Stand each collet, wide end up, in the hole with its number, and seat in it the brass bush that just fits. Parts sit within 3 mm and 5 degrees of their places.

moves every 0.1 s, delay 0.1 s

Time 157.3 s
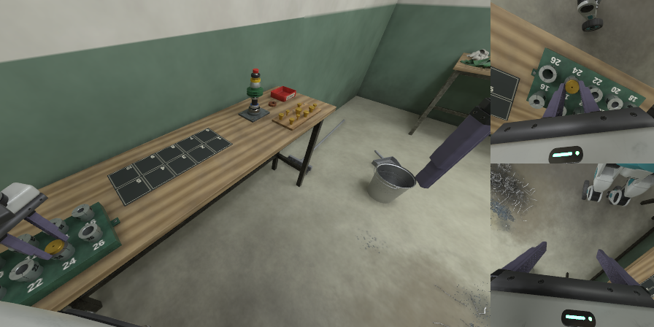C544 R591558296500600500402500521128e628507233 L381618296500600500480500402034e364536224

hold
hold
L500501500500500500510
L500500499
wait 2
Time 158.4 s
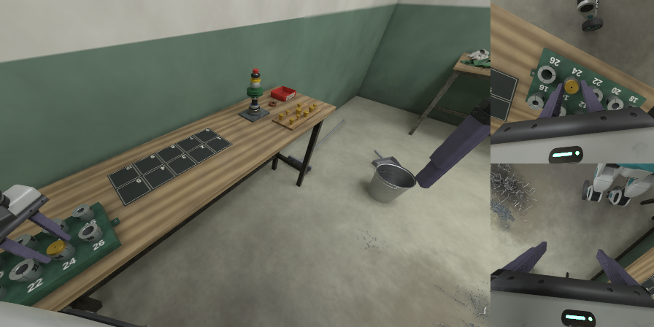C544 R591558296500600500402500521128e628507233 L381617296500600500480500402044e364536224

L509488513e498505514
L516492524
L522496533
L526498538
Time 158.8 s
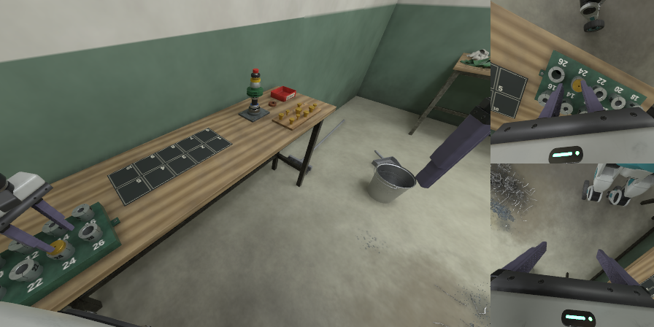C544 R591557296500600500402500521128e628507233 L388612306500600500480500402044e363537235

L527499539
L526500538
L524500536
L520500530
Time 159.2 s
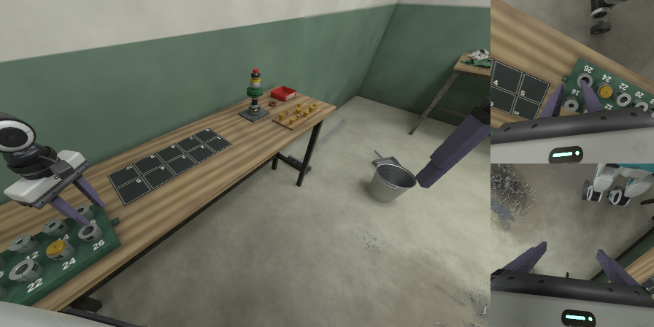C544 R591557296500600500402500521128e628507233 L399612322500600499480499402044e365537257

L515500521
L508500512
hold
hold
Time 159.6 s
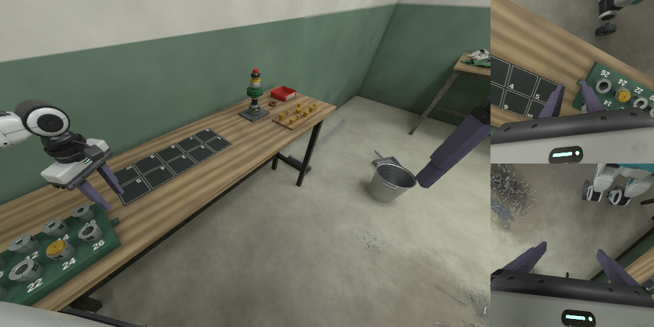C544 R591557296500600500402500521128e628507233 L404612329500600499480499402044e368537264

L500500500
hold
B502500499
B507500496
